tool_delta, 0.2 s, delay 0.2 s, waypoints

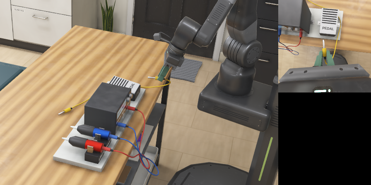R 150 826 1493, -34 94 3, 8 0 100, 12. Base. Camera 962, 4 52 85, 100 -8 0

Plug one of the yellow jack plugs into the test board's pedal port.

R481502557494500518488 B500500500
